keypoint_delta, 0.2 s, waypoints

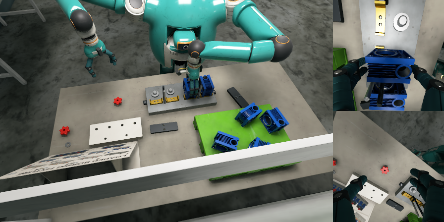R -309 599 587, 0 100 0, 67 0 74, 95, tips 0 -57 145, 12 56 147, -12 56 147. L 118 715 569, 0 100 0, -17 0 99, 96, tips 0 58 145, 12 -55 147, -12 -55 147. Base. Camera 822, -1 87 50, 100 1 0

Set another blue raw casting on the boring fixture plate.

R500500500497500497503500504t500499500i500501500m500501500 L501468498496499506504499494t500503500i500496500m500496500
